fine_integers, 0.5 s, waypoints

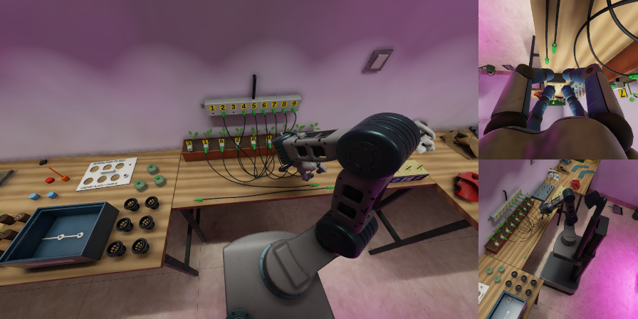R 395 -238 140, 5 -62 -78, 74 -50 45, 29, tips 0 -24 158, 24 0 157, 0 24 158, -24 0 157. Base. Head -8 50. Camera 16 152 724, 64 -9 -77, -14 -99 0
39527,-23790,14032,22700,10329,-2907,2851,0,-2384,15768,2406,0,15734,0,2367,15756,-2361,0,15743,0,0,0,-1405,8717

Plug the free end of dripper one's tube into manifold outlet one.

38596,-28811,8274,23458,8712,-3426,2923,0,-2419,15780,2384,0,15730,0,2376,15709,-2409,0,15795,0,0,-1,-1414,8707
